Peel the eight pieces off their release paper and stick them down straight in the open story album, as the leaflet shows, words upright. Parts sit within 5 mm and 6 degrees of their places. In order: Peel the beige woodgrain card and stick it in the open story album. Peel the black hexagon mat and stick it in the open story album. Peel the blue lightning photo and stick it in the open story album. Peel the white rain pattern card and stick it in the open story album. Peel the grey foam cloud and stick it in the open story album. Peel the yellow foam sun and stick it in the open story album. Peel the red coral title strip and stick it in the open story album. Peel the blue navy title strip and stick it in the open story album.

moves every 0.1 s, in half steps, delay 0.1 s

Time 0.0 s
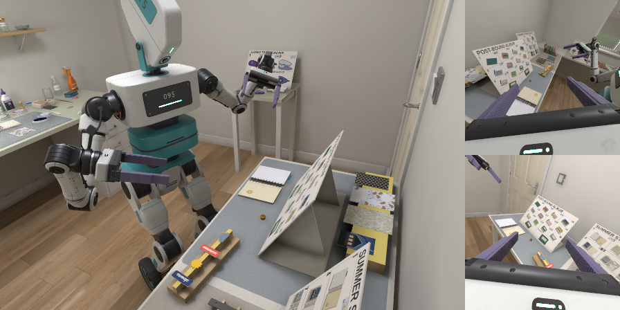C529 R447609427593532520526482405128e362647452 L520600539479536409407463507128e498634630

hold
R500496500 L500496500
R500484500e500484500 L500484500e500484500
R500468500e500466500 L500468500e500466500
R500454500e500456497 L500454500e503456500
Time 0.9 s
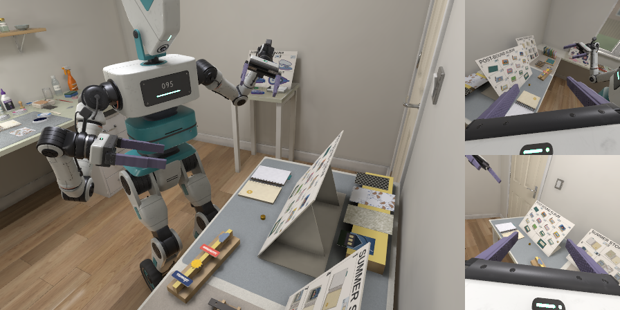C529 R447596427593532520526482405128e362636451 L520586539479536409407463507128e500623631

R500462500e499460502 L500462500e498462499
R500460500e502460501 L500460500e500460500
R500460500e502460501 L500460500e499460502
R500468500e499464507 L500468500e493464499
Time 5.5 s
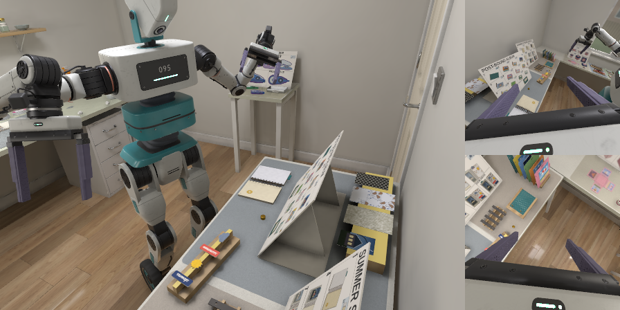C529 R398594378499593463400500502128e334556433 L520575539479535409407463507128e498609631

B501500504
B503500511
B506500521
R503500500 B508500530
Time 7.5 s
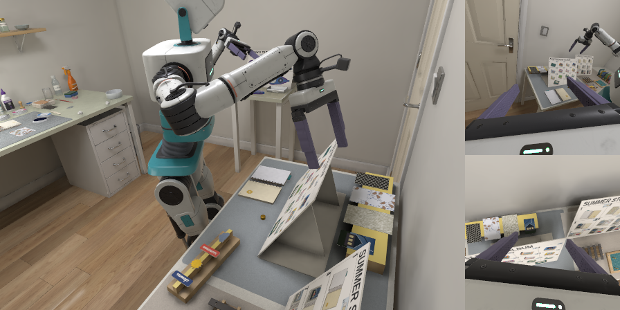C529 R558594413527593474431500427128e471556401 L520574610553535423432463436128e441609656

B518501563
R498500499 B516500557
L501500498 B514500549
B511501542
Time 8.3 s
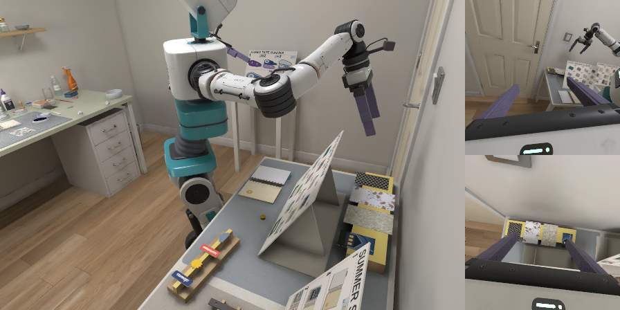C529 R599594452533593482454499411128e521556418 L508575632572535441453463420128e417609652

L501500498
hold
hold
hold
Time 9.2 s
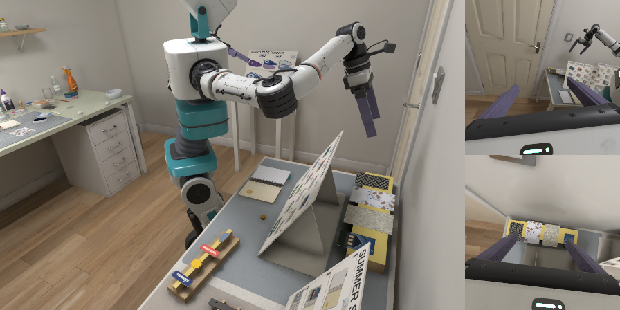C529 R599597452533593483455500411128e522557418 L507575632573535441453463420128e416609652

R486584476507500514500
R483594473507502516500
R482596472509502518500
R482598472510502519500
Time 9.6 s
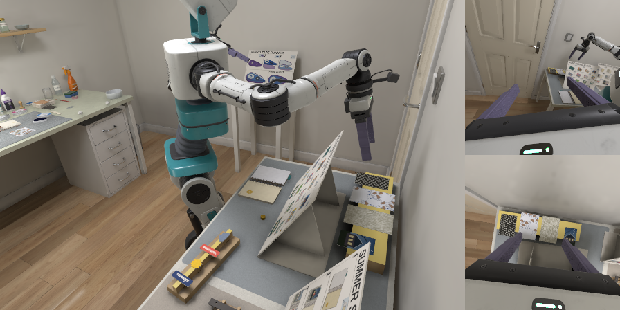C529 R596615447522597488454499411106e518560416 L507574632573535441453463420128e416609652

R482598475510500519500
R483598480510500519500
R484598482512502517500
R484594484510502516500
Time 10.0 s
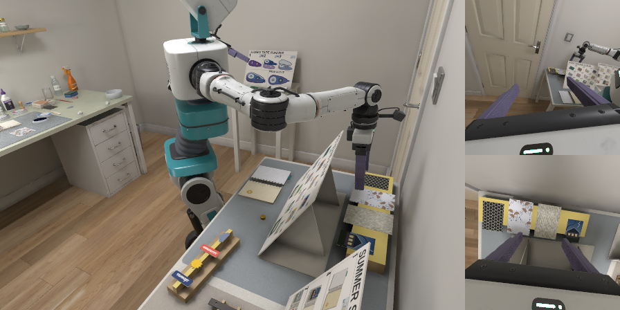C529 R592637442508600496454500411106e517564415 L507574632573535441453463420128e416609652

R485586487507500514500
R489568494505500509500e515510510
R493548496502500507500e515504510
R498524499
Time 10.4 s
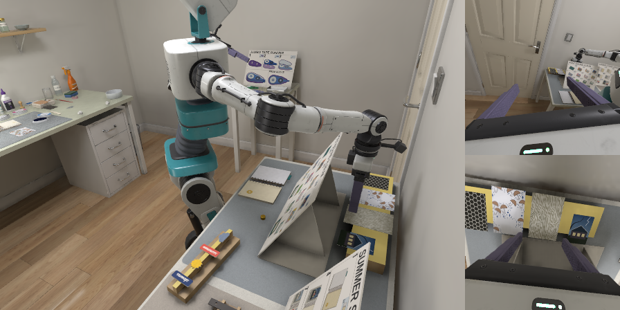C529 R589654439498600501453500412106e521568417 L507574632573536441453463420128e416609652

R500508500500500500500
hold
hold
hold
R494520501
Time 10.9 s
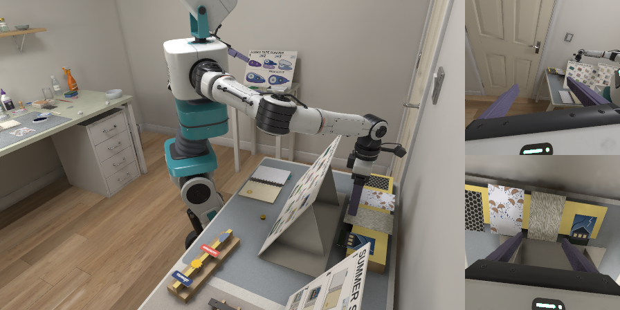C529 R589656439497600501453500412106e522568418 L507575632573535441453463420128e416609652

R489540504502500501500
R489546504
R493540502
R496532502
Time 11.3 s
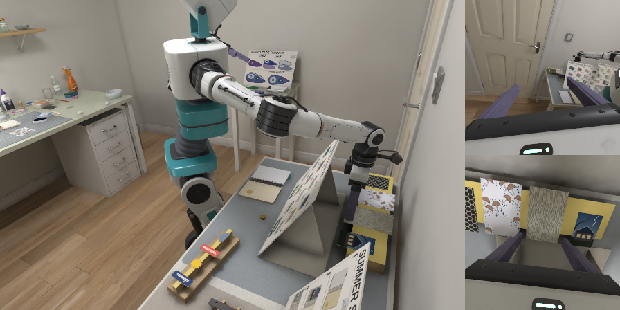C529 R587663440496600502453500412106e522570418 L507575632573536441453463420128e416609652

R499524502
hold
hold
hold
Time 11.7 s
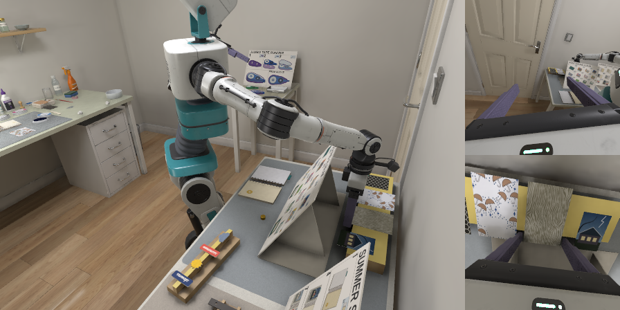C529 R587668440497600502453500412106e523571419 L507575632573536441453463420128e416609652

R500498500500500500486
hold
R500500500
hold
hold
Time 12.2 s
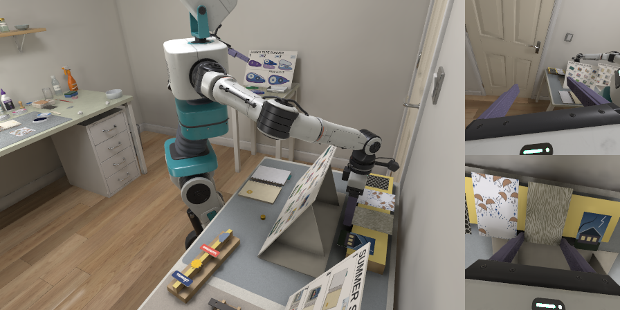C529 R587668440497600502453500412096e523571419 L507575632573536441453463420128e416609652

hold
R500500500500500500495
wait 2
R500498500
R500492500
R502478504
R505464512
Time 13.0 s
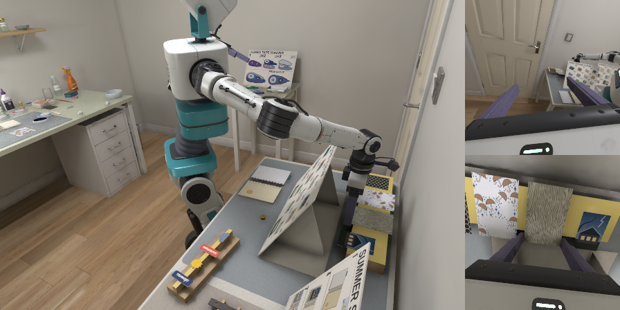C529 R587667440497600502453500412096e523571419 L507575632573536441453463420128e416609652

R515456528
R527454549
R536456566500500503500
R543460577
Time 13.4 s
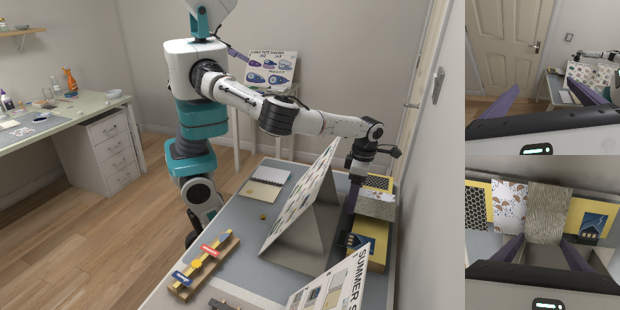C529 R590658446497600502453500412096e525569420 L507574632573536441453463420128e416609652

R546464585
R548466589
R548466589502500501500
R547468588
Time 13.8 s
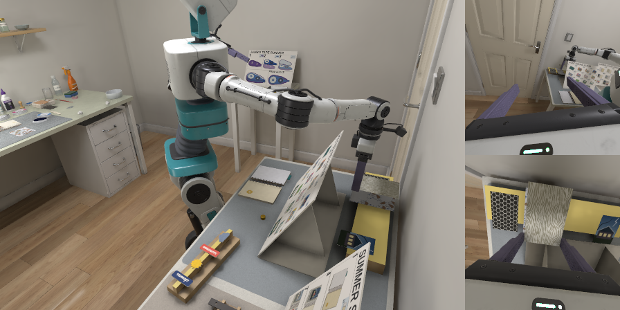C529 R600650464495600502453500412096e536569431 L507574632573536441453463420128e416609652

R545468589
R540468590500498500500e544488575
R523472594e536486569
R501478597502500501500e525490554
